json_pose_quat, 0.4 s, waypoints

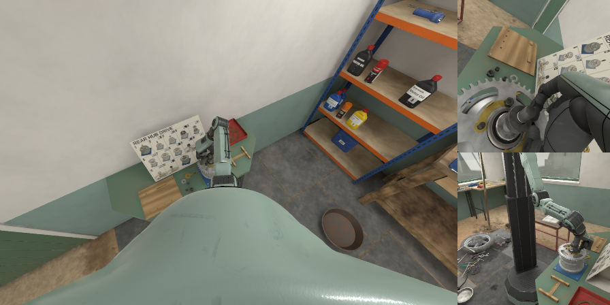R 612 104 140, 2 -10 -100, -16 98 -10, 0, tips 22 42 130, 30 68 131, 8 54 75, -14 51 67. Base. Head -3 58. Camera 99 -4 992, 53 -3 -85, -5 -100 0
{"arm": {"position": [0.612, 0.104, 0.140], "rotation": [0.004, -0.080, 0.996, -0.048], "gripper": 0.000, "thumb": [0.022, 0.042, 0.130], "index": [0.030, 0.068, 0.131], "middle": [0.008, 0.054, 0.075], "ring": [-0.014, 0.051, 0.067]}, "base": [0.000, 0.000, 0.000], "head": [-0.055, 1.013]}

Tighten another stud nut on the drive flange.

{"arm": {"position": [0.612, 0.103, 0.139], "rotation": [0.000, 0.012, 0.999, -0.044], "thumb": [0.027, 0.059, 0.120], "index": [0.028, 0.052, 0.121], "middle": [0.008, 0.053, 0.076]}}
